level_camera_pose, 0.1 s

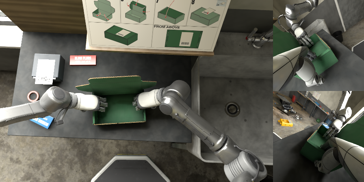R 41 1053 146, -7 100 0, -100 -7 -7, 3, tips 18 43 131, 25 62 134, 6 63 132, -11 64 132. L -181 1056 136, 7 100 1, -100 7 -4, 41, tips 14 -22 134, 25 -79 135, 7 -79 136, -11 -80 131. Base. Camera 1079, 1 98 20, 100 -1 0
R510763287493600500400493493003t500500500i500500500m500500500r500500500 L455764284507600501400507496041t500500500i500500500m500500500r500500500 B500500500

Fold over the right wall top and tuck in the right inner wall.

R510765286493600499401493493000t493524489i497484493m500491495 L455763284i500499500r500501500
